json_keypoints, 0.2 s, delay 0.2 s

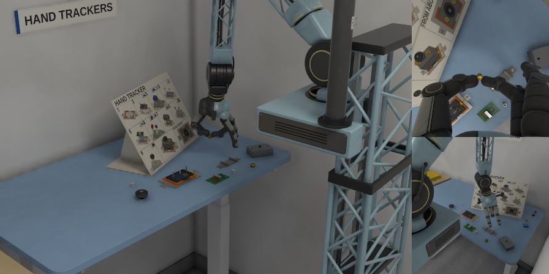R 569 -42 954, 27 -16 -95, -77 -62 -12, 4, tips 0 -16 158, 30 95 177, 0 12 160, -30 94 176. Base. Camera -759 1565 1791, 60 -71 -38, -77 -64 0
{"arm": {"points": [536.6, -22.8, 1067.5, 578.5, -34.1, 955.0, 559.7, -49.4, 952.1], "thumb": [0.0, -15.9, 158.0], "index": [30.3, 94.8, 176.6], "middle": [0.0, 11.7, 160.2], "ring": [-30.3, 94.2, 175.9]}, "base": [0.0, 0.0, 0.000]}

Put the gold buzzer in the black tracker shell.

{"arm": {"points": [528.0, 65.8, 1067.6, 560.7, 61.5, 951.8, 545.9, 48.2, 949.8], "thumb": [0.0, -11.1, 155.8], "index": [30.3, 94.7, 176.7], "middle": [0.0, 3.9, 155.8], "ring": [-30.3, 94.3, 175.9]}}
